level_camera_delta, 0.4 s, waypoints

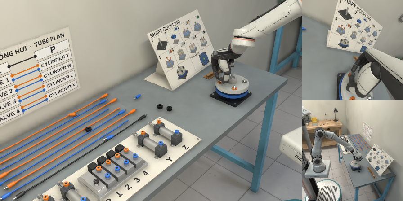R 282 792 1327, 0 100 0, -28 0 96, 5, tips 24 44 155, 26 80 157, 9 62 97, -14 58 86, -31 57 78. Base. Camera 880, -2 56 83, 100 4 0

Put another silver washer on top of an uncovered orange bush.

R500510500500500500495t500505498i501497498m500500500r500500500l500500501 B500500500
